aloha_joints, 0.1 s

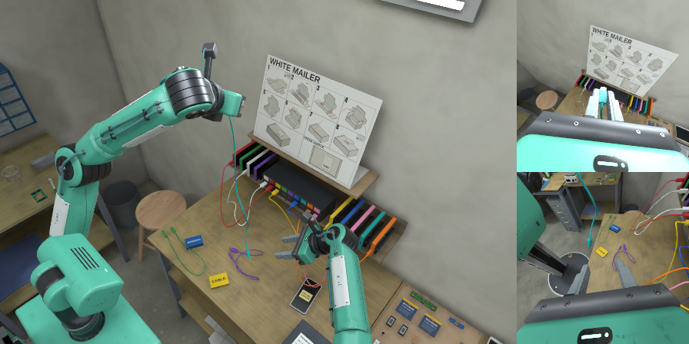R joints 115 47 -107 89 -24 76 -76, 579 -156 331, -27 74 -62, 94 34 1, 51. L joints 155 -5 -102 42 96 -102 -127, 558 -1 793, 77 27 -57, 30 -95 -4, 15. Torso joints 531. Base. Camera 72 -541 1256, 52 50 -69, 69 -73 -1
[2.714, -0.084, -1.772, 0.737, 1.678, -1.776, -2.212, 0.13, 2.000, 0.819, -1.866, 1.549, -0.423, 1.323, -1.333, 0.46, 0.531, 0.000, 0.000, 0.000]

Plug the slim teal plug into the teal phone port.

[2.713, -0.134, -1.773, 0.617, 1.662, -1.787, -2.284, 0.00, 2.011, 0.809, -1.867, 1.586, -0.440, 1.291, -1.303, 0.46, 0.531, 0.000, 0.000, 0.000]
